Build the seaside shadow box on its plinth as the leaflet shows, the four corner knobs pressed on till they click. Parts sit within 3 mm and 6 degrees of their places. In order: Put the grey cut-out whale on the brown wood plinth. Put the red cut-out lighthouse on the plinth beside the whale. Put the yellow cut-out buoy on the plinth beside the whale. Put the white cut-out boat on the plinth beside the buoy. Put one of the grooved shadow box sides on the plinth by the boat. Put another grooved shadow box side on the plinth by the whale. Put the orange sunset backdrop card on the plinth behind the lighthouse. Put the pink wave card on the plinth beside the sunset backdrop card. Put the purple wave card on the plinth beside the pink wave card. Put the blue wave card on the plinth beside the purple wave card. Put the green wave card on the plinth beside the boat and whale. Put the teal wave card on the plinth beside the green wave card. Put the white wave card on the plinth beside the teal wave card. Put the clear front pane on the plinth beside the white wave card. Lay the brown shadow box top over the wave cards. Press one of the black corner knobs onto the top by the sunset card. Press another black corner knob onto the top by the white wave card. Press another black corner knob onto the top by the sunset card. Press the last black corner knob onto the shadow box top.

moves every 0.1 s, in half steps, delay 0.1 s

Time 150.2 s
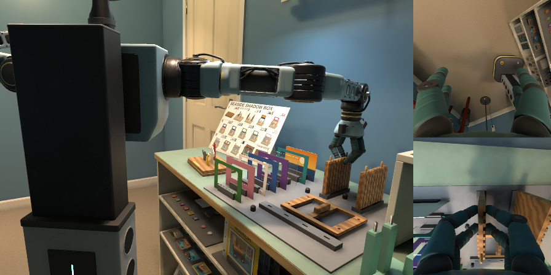C512 R620562466500600499553500415008t519488631i519512631m481512631r481488630e561500418 L335516518500600500600500492112t519566631i519434631m481434631r481566631e310481448

R467440510500476500500
R450424516500466502500
R435414522500454502500e492508475
R422412526500444502500e494506477
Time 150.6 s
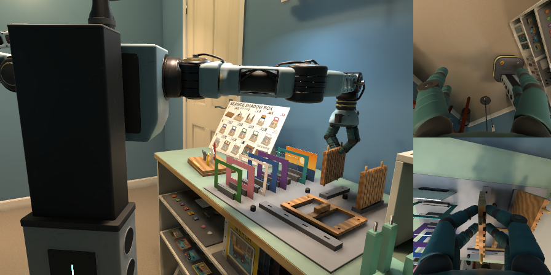C512 R613550469500600500568500426008t519488631i519512631m481512631r481488630e560500414 L335516518500600500600500492112t519566631i519434631m481434631r481566631e310480448

R413416530500436500500e496504483
R405422534500430502500e498500490
R401432535499428502500
R396446536499424502500
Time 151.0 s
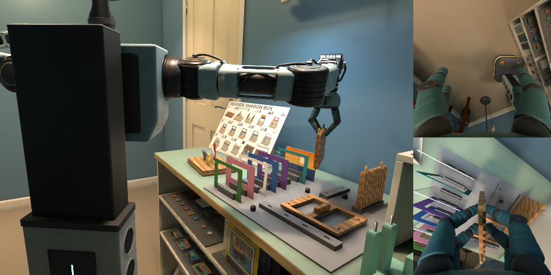C512 R600538474501600500588499453008t519488631i519512631m481512631r481488630e560501411 L335516518500600500600500492112t519566631i519434631m481434631r481566631e310480448

R392462537499420502500
R388476540499418502500
R386486541499416504500
R384492541499416504500
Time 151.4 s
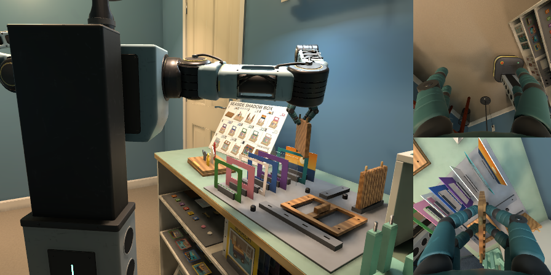C512 R579532482501600500600499504008t519488631i519512631m481512631r481488630e560500412 L335516518500600500600500492112t519566631i519434631m481434631r481566631e310481448

R383496542501414504500
R383498542500414502500
R383500542500414502500
R384502541499414502500
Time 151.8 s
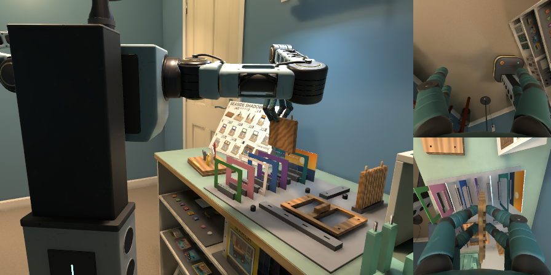C512 R559531489501600500585499552008t519488631i519512631m481512631r481488630e561499416 L335516518500600500600500492112t519566631i519434631m481434631r481566631e310481448

R383504542499414502500
R383508542499414502500
R384512541501414504500
R386518541501416504500
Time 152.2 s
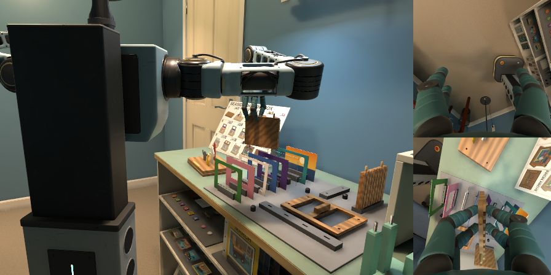C512 R540533497501600500549500587008t519488631i519512631m481512631r481488630e562497426 L335516518500600500600500492112t519566631i519434631m481434631r481566631e310481448

R390530538500418502500
R394542537500422502500e492490576
R401560533499426502500e489492573
R407572531500432502500e485496574
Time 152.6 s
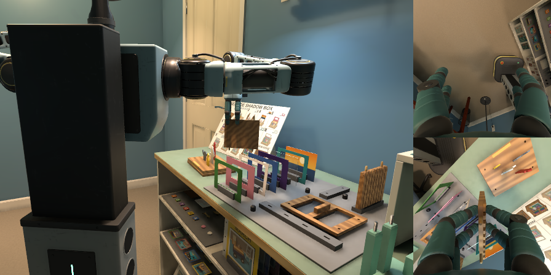C512 R524538503501600500510500599008t519488631i519512631m481512631r481488630e562496436 L335516518500600500600500492112t519566631i519434631m481434631r481566631e310481448

R417578529500438502500e484504570
R424576525500444502500e481506566
R439562519500454502500
R454548514500466502500
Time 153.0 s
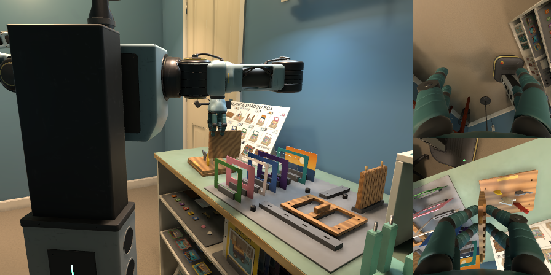C512 R509552508501600499471501596008t519488631i519512631m481512631r481488630e558496451 L335516518500600500600500492112t519566631i519434631m481434631r481566631e310481448

R471530507500478502500
R484516504
hold
hold
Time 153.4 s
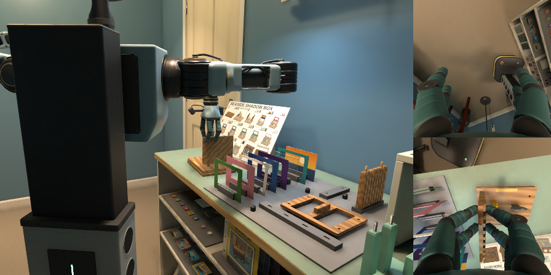C512 R505556510500600499462501593008t519488631i519512631m481512631r481488630e557496454 L335516518500600500600500492112t519566631i519434631m481434631r481566631e310481448

hold
hold
hold
R501500498502500500500
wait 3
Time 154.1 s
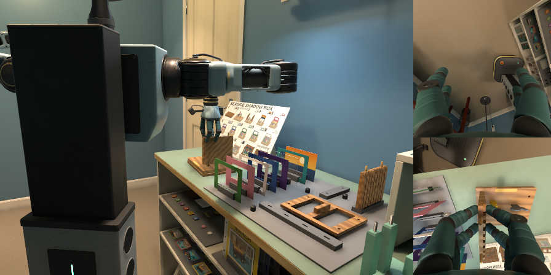C512 R505556510500600500462500593008t519488631i519512631m481512631r481488630e557497454 L335516518500600500600500492112t519566631i519434631m481434631r481566631e310481448

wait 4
Rt500511496r500516493
hold
R502502500
R502506500500498500500
R502510500502498500500
R501512498
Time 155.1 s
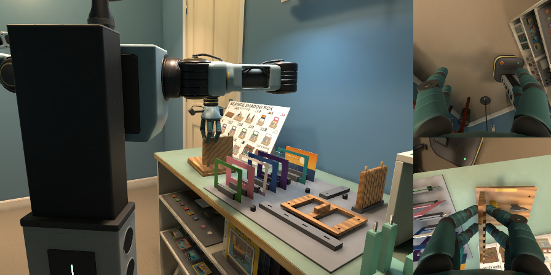C512 R505557510500600500462500592008t519489631i519512631m481512631r481488630e557497454 L335516518500600500600500492112t519566631i519434631m481434631r481566631e310481448

R501512498
R501512498
R501510498
hold
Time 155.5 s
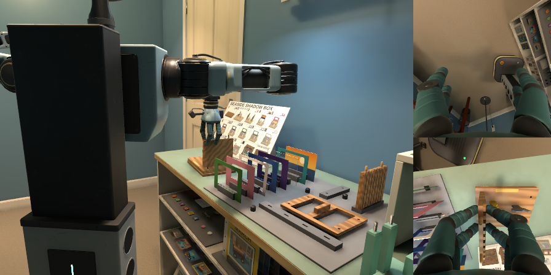C512 R505560510500600500461500592008t519489631i519512631m481512631r481488630e557497454 L335516518500600500600500492112t519566631i519434631m481434631r481566631e310481448

R501502498
R500500498
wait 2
R501502498
R501504498
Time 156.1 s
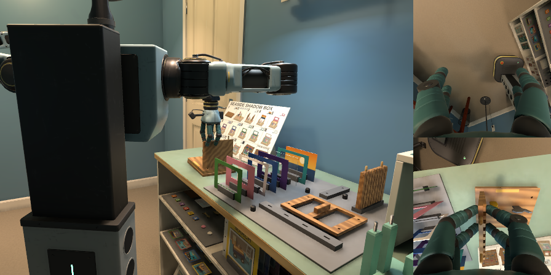C512 R505560510500600501461500592008t519489631i519512631m481512631r481488630e557498454 L335516518500600500600500492112t519566631i519434631m481434631r481566631e310481448

R501506498
R500506498
hold
hold
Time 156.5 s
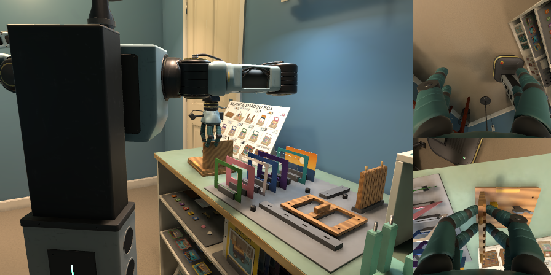C512 R505561510500600501461500592008t519489631i519512631m481512631r481488630e557498454 L335516518500600500600500492112t519566631i519434631m481434631r481566631e310481448

hold
R501500498t500508497i500487495m500489496r500512495
Rt500503499i500496499m500496499r500504499
Rt500499500i500501500m500501500r500499500
Rt500497500i500503500m500503500r500497500
Rt500495500i500505500m500505500r500495500
Rt500493500i500506499m500506500r500493500
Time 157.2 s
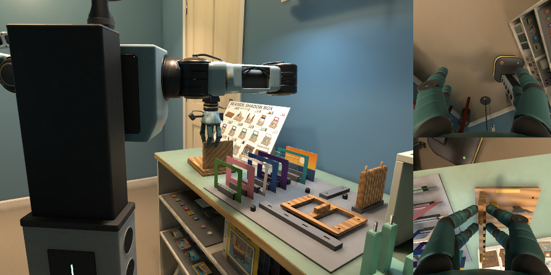C512 R505562510500600501461500592013t519486631i519515632m481515631r481486631e557498454 L335516518500600500600500492112t519566631i519434631m481434631r481566631e310481448

Rt500495500i500504499m500504500r500496500
hold
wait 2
R501496498r500499500
R501488498
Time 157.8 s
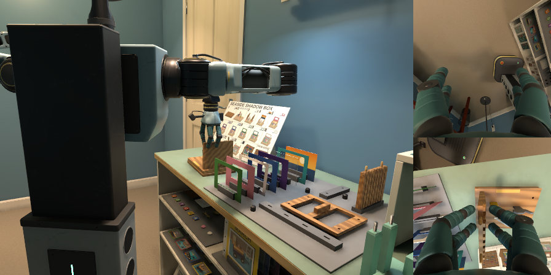C512 R505562510500600501461500592023t519480631i519519631m481519631r481481631e557498454 L335516518500600500600500492112t519566631i519434631m481434631r481566631e310481448

R501470498
R505450495
R512430491
R524420482
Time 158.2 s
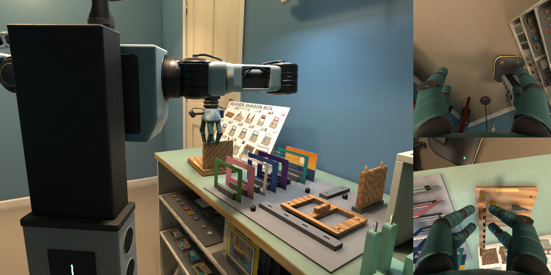C512 R506556510500600501461499592023t519480631i519519631m481519631r481480631e558496452 L335516518500600500600500492112t519566631i519434631m481434631r481566631e310481448

R546428468498498500500
R567444453
R590468439498496500500
R606488428500496498500
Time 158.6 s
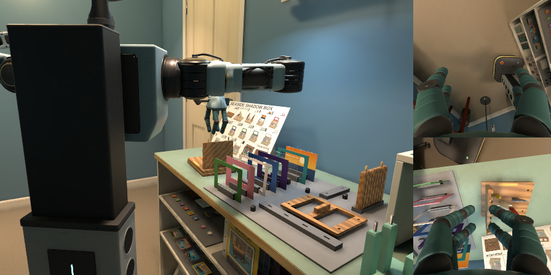C512 R513544504500600501460499592023t519480631i519519631m481519631r481480631e561496441 L335516518501600500600499492112t519566631i519434631m481434631r481566631e310481448

R617502422500496498500
R619508417498496499500
R621510416498496499500e485520372
R619510417498494499500e477526382
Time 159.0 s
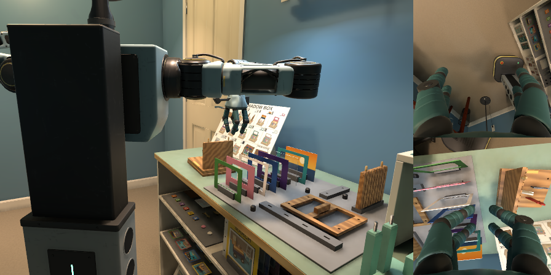C512 R533544491500600501458499591023t519480631i519519631m481519631r481480631e561499418 L335516518501600500600500492112t519566631i519434631m481434631r481566631e310481448

R619510417e471524390
R619510417498496499500e467518401
R621510416498496499500e465514416
R621510416498496499500
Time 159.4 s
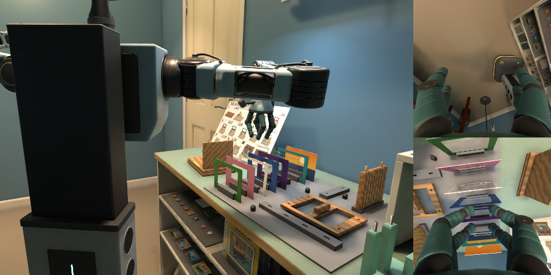C512 R553546478499600501455499589023t519480631i519519631m481519631r481480631e556502400 L335516518500600500600500492112t519566631i519434631m481434631r481566631e310481448

R621510416500496498500
R621512414500496498500
R621510414500494498500e476504463
R621510414e484504475
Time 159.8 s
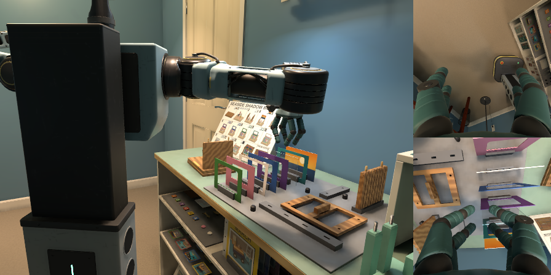C512 R574548464499600501453499588023t519480631i519519631m481519631r481480631e550503391 L335516518500600500600500492112t519566631i519434631m481434631r481566631e310480448

R621510416498496499500e490504486
R621510416497496497500
R621510416497496497500
R619514417499496496500
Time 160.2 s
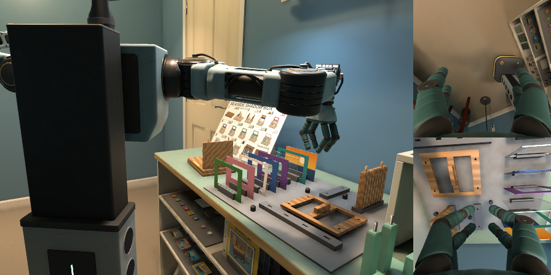C512 R592549452499600501451499587023t519480631i519519631m481519631r481480631e549504389 L335516518500600500600500492112t519566631i519434631m481434631r481566631e310480448

R612518421499496496500
R602524427499496496500
R583526442497496497500
R561524456
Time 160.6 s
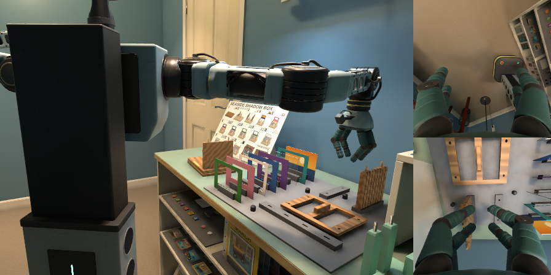C512 R611552439499600501449499586023t519480631i519519631m481519631r481480631e551502392 L335516518500600500600500492112t519566631i519434631m481434631r481566631e310480448

R538518472
R518512483
R508506492
hold
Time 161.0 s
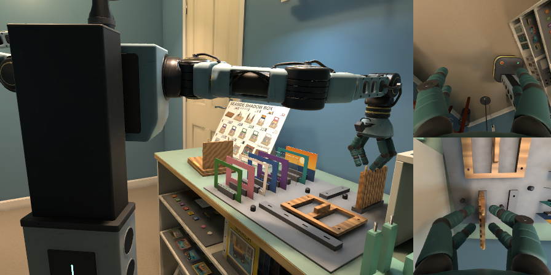C512 R619556433499600500448500585023t519480631i519519631m481519631r481480631e553502395 L335516518500600500600500492112t519566631i519434631m481434631r481566631e310480448

hold
hold
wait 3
R496498499e497506497
Re497506497
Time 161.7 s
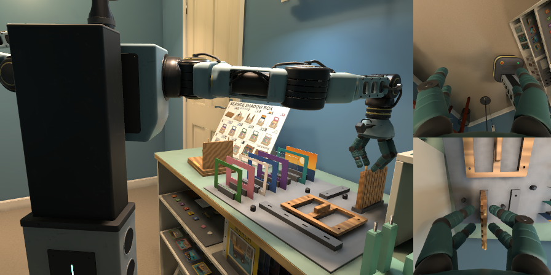C512 R620556433500600499448501585023t519480631i519519631m481519631r481480631e553502395 L335516518500600500600500492112t519566631i519434631m481434631r481566631e310480448

hold
hold
hold
R498506499
R498514500502498500500
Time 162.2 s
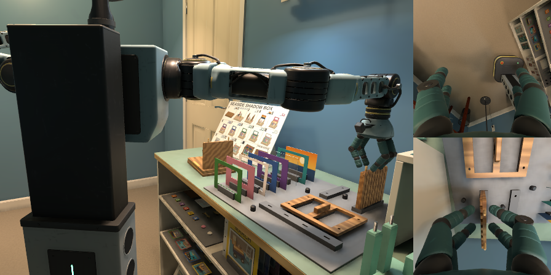C512 R619556433500600499448501585023t519480631i519519631m481519631r481480631e553503395 L335516518500600500600500492112t519566631i519434631m481434631r481566631e310481448

R496528501
R496534501
R498532500
R498524500
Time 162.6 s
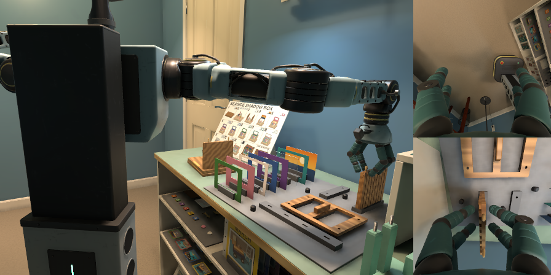C512 R619561433500600500447500585023t519480631i519519631m481519631r481480631e553504395 L335516518500600500600500492112t519566631i519434631m481434631r481566631e310481448

hold
R498504499
hold
hold
Rt500505500i500496500m500495500r500505500
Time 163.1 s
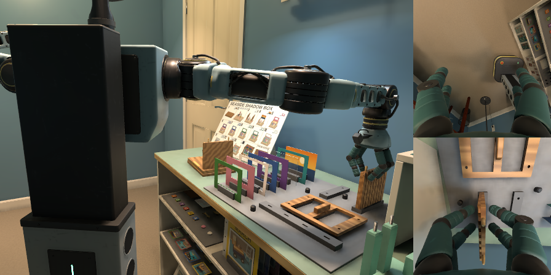C512 R619563433500600500447500585023t519480631i519519631m481519631r481480631e553504395 L335516518500600500600500492112t519566631i519434631m481434631r481566631e310481448

hold
Rt500505500i500496500m500495500
Rt500505500i500496500m500495500r500505500
Rt500505500i500496500m500495500r500505500
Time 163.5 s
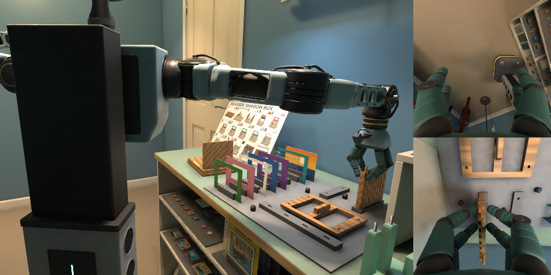C512 R619563433500600500447500585013t519486631i519515631m481514631r481485631e553504395 L335516518500600500600500492112t519566631i519434631m481434631r481566631e310481448

Rt500503500i500496500m500497500
Ri500499500m500498499r500501500
Rt500505497i500494497m500491496r500506497
Rt500509495i500488494m500485493r500513494
Rt500511495i500484493m500482492r500516493
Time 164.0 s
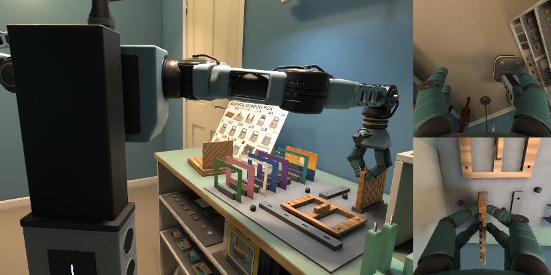C512 R619563433500600500447500585009t519488631i519514631m481513631r481488631e553504395 L335516518500600500600500492112t519566631i519434631m481434631r481566631e310481448

hold
Rr500515493
Rm500484493
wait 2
R498496500
R496490501
R489476505
R480462511
